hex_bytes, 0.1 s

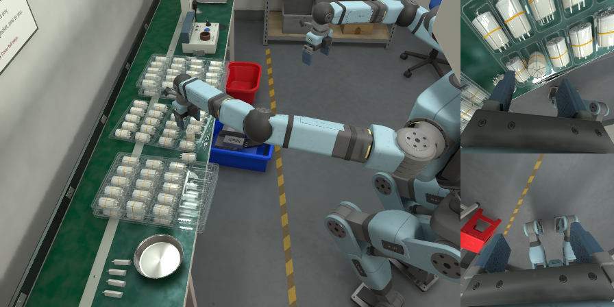R 322 846 1318, 0 100 0, 76 0 65, 94. L -176 1012 1133, 0 100 0, 76 0 65, 65. Camera 1119, -1 73 69, 100 1 0

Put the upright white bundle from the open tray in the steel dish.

8008018008008008000008068038608008008004EF
